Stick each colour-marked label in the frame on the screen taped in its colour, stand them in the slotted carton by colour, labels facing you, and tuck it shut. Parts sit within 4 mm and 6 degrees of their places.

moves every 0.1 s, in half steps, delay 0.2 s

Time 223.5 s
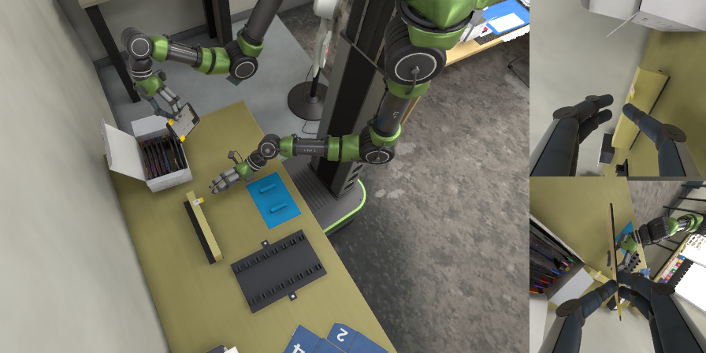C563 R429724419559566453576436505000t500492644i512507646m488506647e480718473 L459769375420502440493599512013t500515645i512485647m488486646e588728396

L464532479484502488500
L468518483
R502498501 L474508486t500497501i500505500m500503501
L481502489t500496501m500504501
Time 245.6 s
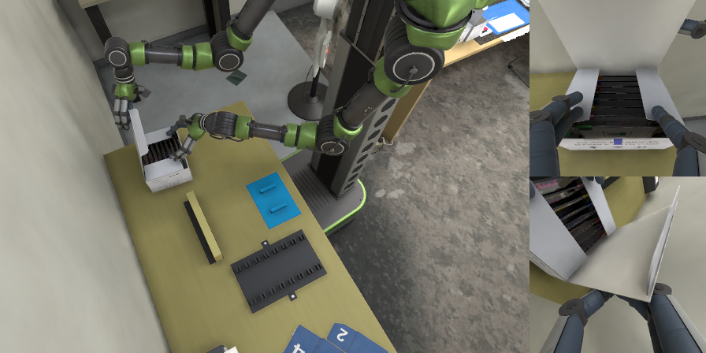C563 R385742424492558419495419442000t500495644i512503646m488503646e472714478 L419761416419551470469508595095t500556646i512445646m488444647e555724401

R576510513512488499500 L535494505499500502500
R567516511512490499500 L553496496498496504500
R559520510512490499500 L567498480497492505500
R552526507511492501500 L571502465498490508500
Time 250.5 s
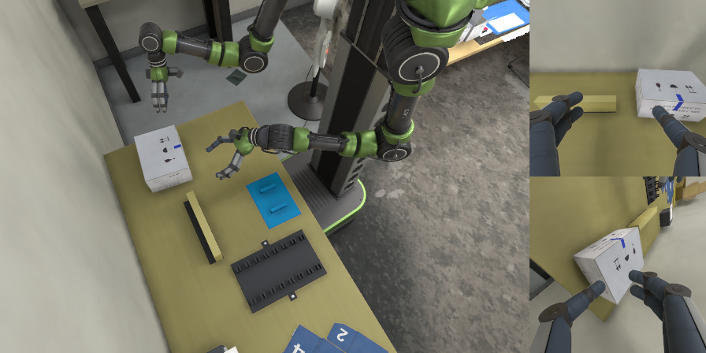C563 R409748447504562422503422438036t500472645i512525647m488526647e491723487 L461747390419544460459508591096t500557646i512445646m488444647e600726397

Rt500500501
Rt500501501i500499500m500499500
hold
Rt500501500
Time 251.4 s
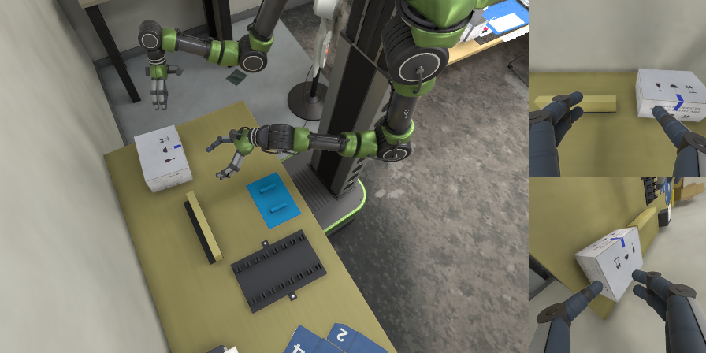C563 R409748449504562422503421438040t500471646i512528647m488528647e490723487 L461747390419544460459508591096t500557646i512445646m488444647e600726397

done
